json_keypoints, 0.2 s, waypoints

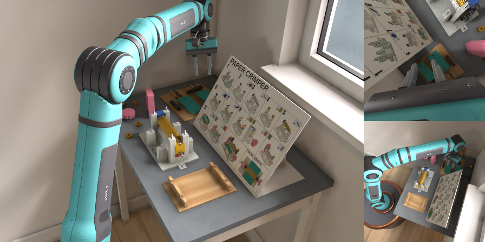R 768 246 200, -6 -19 -98, -75 66 -8, 36. Camera -136 -617 903, 54 59 -60, 73 -68 0
{"arm": {"points": [774.6, 268.9, 318.0, 788.6, 228.1, 202.6, 747.1, 264.8, 198.0]}}

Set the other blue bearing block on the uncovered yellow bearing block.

{"arm": {"points": [841.2, 274.7, 287.7, 869.8, 236.1, 174.3, 816.5, 250.9, 169.4]}}
